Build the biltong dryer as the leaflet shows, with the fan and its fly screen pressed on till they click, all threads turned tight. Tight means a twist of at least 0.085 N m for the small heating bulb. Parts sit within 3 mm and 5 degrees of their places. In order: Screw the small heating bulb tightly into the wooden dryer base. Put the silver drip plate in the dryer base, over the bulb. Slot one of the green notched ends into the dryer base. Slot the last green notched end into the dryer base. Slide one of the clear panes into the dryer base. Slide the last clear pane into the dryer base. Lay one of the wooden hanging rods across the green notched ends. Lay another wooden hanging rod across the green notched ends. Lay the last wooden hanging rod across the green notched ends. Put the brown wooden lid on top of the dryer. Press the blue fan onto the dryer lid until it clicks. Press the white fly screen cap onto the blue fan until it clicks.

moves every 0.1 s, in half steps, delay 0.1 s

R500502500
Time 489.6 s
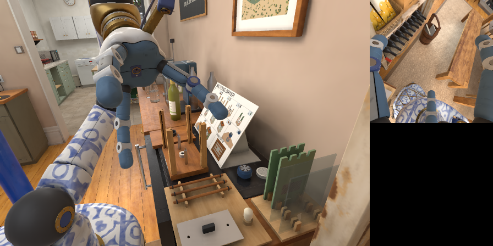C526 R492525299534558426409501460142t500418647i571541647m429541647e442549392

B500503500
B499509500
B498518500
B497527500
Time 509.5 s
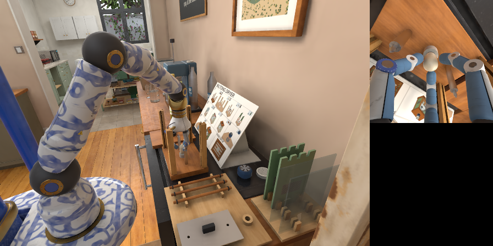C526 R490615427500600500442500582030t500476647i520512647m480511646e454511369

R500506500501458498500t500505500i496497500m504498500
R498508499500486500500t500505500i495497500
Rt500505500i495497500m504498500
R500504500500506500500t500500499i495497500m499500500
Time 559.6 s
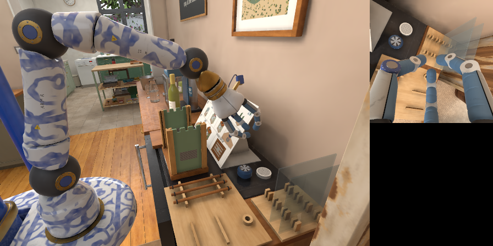C526 R546569372562578505518492402020t500482647i516509647m485509646e428499359

R587518431498502487500
R582520435498502487500
R577520441498502487500
R563518451499500490500
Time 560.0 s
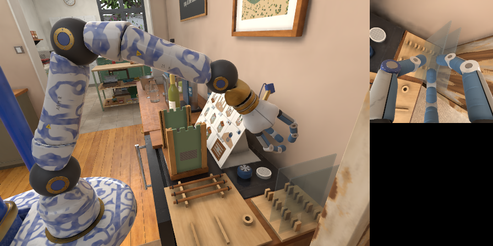C526 R563571359568574503516489402020t500482647i516509647m485509646e443504363

R544516465500500493500
R522510483
R505506496
R500504500501500498500
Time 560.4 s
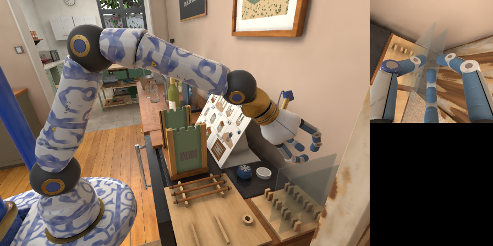C526 R573574351571570502515487402020t500482647i516509647m485509646e451507360

hold
R500502500
hold
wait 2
R518510501
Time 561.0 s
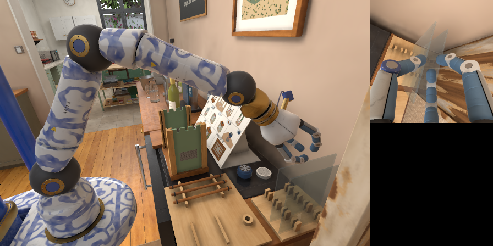C526 R573574351572570502515488402020t500482647i516509647m485509646e451507360

R533520503
R534530501
R522536502
R510538499
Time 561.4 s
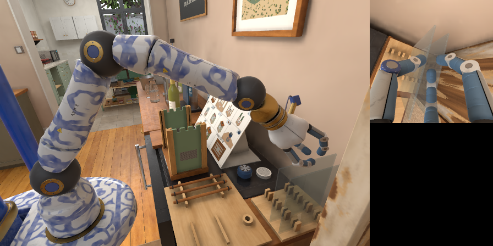C526 R578577352572570502515488402020t500482647i516509647m485509646e457510361

R503542499t500503500i497499500m501499501
R500540500t500505500i495497500m503498501
R500536500t500505500m504498500
R498522499t500505500i495497500m505497500
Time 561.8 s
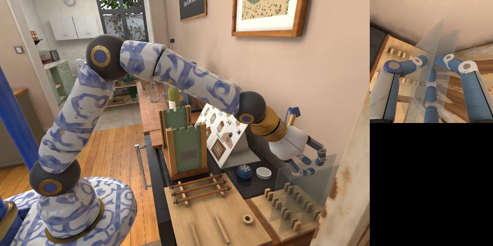C526 R580586352572570502515487402014t500485647i513507647m486508647e460512360

R500508500t500505500i495497500m505497500
Rt500503500i495497500m505497500
Rt500500499i494496499m506497499
Rt500499499m506496499
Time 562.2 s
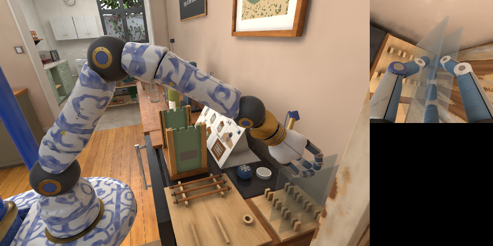C526 R580588352572570502515487402006t500488647i509506648m491506648e461513359

Rt500509496i491494494m509494494
Rt500521489i478487482m522487483
Rt500530481i467481468m532481469
R498500499t500531478i466479464m533480465
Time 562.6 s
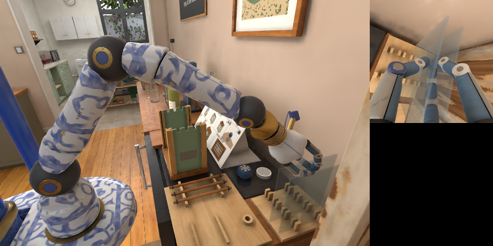C526 R580588352572570502515488402000t500490646i505504646m494504646e461513359

R498488499i467479465m533480466
R498474499502500501500
R498458499508500502500
R498450499516500505500
